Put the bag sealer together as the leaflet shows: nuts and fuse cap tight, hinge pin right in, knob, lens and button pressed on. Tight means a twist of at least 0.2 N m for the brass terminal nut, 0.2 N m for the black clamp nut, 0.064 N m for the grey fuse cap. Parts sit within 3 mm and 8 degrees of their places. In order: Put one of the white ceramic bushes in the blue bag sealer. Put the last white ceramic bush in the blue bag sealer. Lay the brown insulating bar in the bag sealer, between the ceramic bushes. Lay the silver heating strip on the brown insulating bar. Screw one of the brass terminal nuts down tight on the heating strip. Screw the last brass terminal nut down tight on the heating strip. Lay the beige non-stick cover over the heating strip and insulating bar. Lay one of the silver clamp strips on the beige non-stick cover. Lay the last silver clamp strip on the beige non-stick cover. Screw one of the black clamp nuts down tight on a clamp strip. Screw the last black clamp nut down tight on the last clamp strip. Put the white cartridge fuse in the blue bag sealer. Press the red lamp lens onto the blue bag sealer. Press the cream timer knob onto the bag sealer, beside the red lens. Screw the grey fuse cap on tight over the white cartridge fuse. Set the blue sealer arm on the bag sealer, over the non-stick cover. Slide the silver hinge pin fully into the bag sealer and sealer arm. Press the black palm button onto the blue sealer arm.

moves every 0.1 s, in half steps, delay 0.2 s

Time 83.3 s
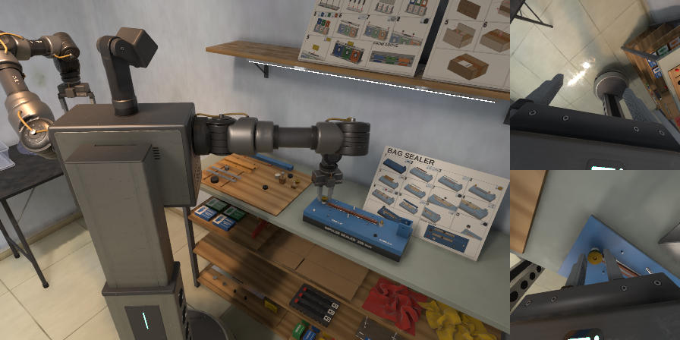C531 R572700521500600499593501537031e572606467 L313632585500600500600500504110e292554526

R499500498500396500500
R500498500500394500500
R500500500500396500500e502502499
R500500500502394499500
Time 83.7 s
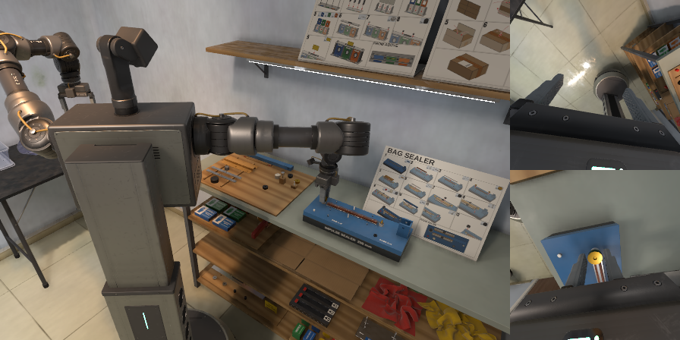C531 R572700521500600500540500592031e572605467 L313632585500600500600500504110e292554526

R500500500502394499500
R499500498500396500500
R500500500500396500500
R501498502500396500500e502500499
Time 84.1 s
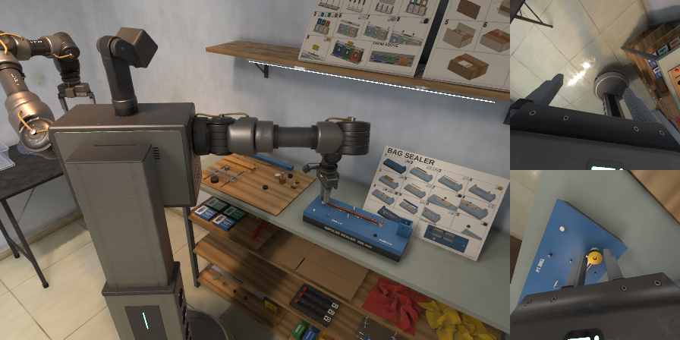C531 R572700521500600500463500593031e572604466 L313632584500600500600500504110e292554526

R500500500500396500500
R500500500502394499500
R499500498502396499500
R499498498500394500500e502502499
